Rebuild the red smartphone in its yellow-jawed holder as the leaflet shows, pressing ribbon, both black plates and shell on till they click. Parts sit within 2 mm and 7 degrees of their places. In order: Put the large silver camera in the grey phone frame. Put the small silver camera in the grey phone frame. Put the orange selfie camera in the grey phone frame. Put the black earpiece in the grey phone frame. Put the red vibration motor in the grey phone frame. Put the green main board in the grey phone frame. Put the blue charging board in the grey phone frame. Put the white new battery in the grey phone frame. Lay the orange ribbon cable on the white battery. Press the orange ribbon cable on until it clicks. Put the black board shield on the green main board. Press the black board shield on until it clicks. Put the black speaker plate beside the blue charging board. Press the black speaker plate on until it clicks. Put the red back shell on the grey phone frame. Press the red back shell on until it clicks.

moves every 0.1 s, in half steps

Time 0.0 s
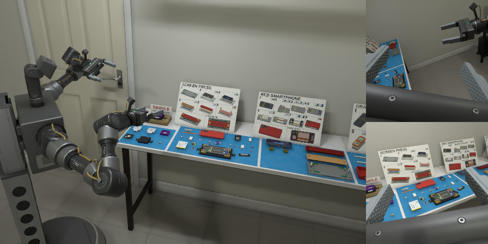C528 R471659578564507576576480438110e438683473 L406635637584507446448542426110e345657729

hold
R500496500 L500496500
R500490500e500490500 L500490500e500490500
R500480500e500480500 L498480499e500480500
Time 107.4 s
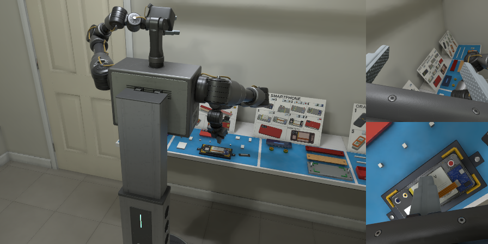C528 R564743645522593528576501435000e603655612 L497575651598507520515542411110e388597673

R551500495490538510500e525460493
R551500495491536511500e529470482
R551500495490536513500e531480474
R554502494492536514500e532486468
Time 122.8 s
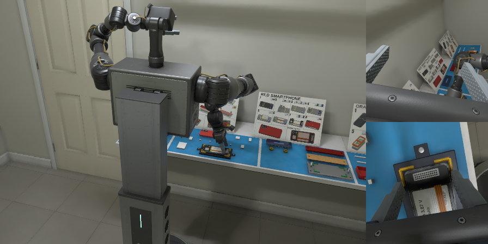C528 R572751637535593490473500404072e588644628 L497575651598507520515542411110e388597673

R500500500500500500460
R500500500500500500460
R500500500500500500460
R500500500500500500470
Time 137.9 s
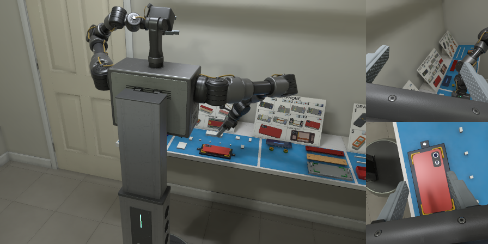C528 R560723640450586514527500596060e626628589 L497574651598507520515542411110e388597673

R503488499
hold
hold
hold
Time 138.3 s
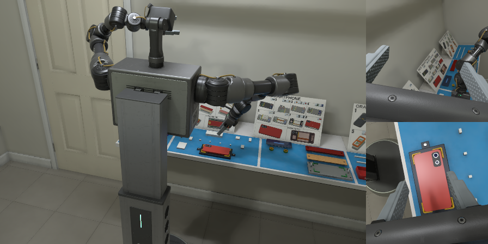C528 R560722640450586514527500596060e626627588 L497574651598507520515542411110e388597673

hold
hold
hold
hold
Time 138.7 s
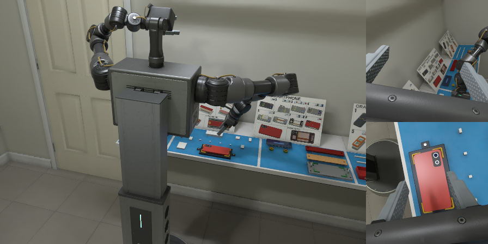C528 R560722640450586513527500596060e626627588 L497575651598507520515542411110e388597673

hold
hold
hold
hold
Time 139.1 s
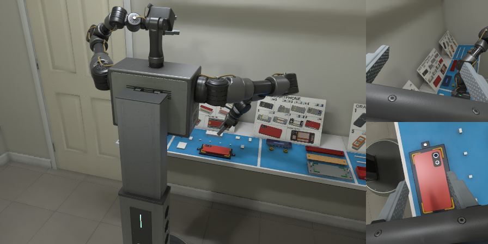C528 R560722640450586513527500596060e626627588 L497575651598507520515542411110e388597673

done
